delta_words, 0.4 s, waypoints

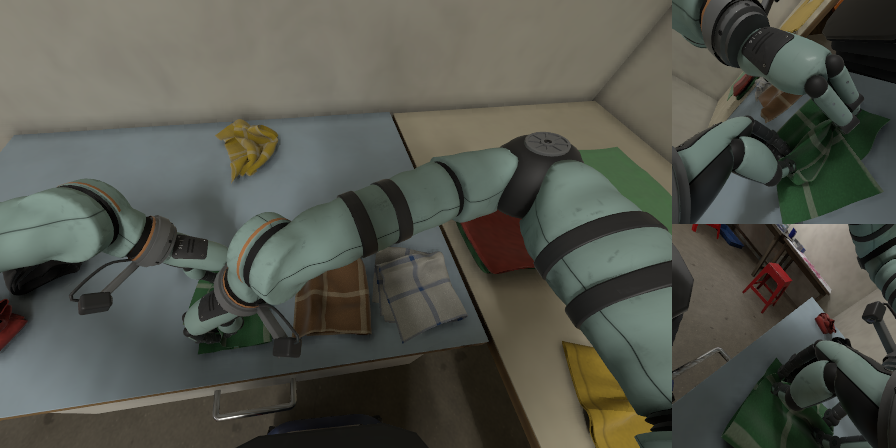R -149 421 100, -2 100 0, -98 -2 -19, 0, tips 13 37 102, 17 49 105, 4 48 104. L -167 421 181, 3 100 0, -98 2 -19, 0, tips 12 -37 102, 17 -47 104, 3 -48 104. Base. Head -5 38. Camera 566, 2 82 57, 100 -3 0

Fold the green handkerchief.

R down 3t503523487i499479490m500492496 L left 1 down 4t505475486i499519491m501509496 B500500500
